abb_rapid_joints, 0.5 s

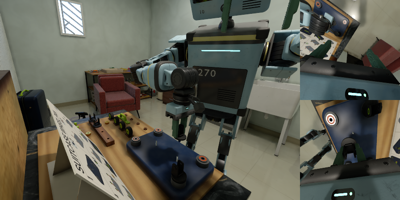R joints 88 17 -79 92 -109 95 0, 473 -41 160, 0 0 -100, 95 -31 0, 31. L joints 130 22 -76 79 107 -115 63, 485 117 513, 0 0 -100, 0 100 0, 110. Torso joints 468. Base. Camera 927 125 439, -79 -53 -31, -56 83 3
T_ROB_R: MoveAbsJ [88.3,17.3,-78.8,91.5,-109.0,95.3,-0.4], vmax, fine, tool0;
T_ROB_R: g_MoveTo 31.4;
T_ROB_L: MoveAbsJ [130.4,21.9,-76.1,78.6,107.3,-114.8,63.2], vmax, fine, tool0;
T_ROB_L: g_MoveTo 110.0;
Set_torso [468.0];
Set_base [0.0,0.0,0.0];

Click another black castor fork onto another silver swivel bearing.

T_ROB_R: MoveAbsJ [86.1,4.0,-82.3,82.3,-112.8,92.5,4.3], vmax, fine, tool0;
T_ROB_R: g_MoveTo 0.0;
